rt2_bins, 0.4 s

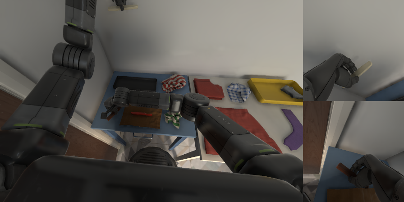R 343 262 822, -6 2 -100, 43 90 -1, 13, tips 15 33 125, 21 61 126, 4 61 125, -13 60 122, -27 57 110. L 689 194 1231, 26 0 -97, -97 0 -26, 16, tips 15 -29 125, 21 -61 125, 4 -60 125, -12 -55 121, -28 -58 109. Base. Head 5 55. Camera 82 8 1377, 54 5 -84, 9 -100 0

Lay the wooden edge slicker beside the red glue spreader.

0 136 100 129 115 137 81 255 128 128 128 128 128 128 128 128 128 128 128 128 128 128 128 128 128 128 128 128 128 255 129 125 127 128 128 128 128 128 128 128 128 128 129 130 128 128 128 128 128 128
